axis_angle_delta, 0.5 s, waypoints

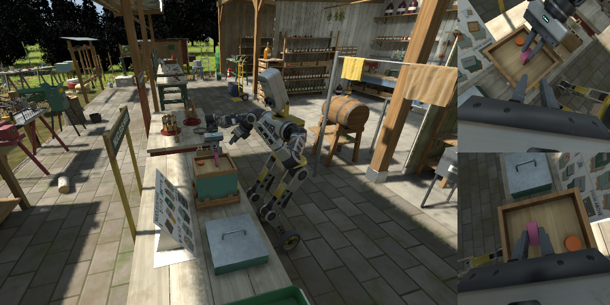R 549 103 297, 10 57 -82, 98 -17 0, 21. L 477 190 394, 27 -54 -80, -89 -46 0, 26. Base. Camera 950 1200 901, -36 -81 -46, -91 41 -1

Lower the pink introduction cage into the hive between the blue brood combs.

right position: 0.0 0.0 -4.5; rotation: -0.34 0.94 0.03 0.4; gripper: 1.7
left position: 0.1 0.0 0.0
base: 0.0 0.0 0.0
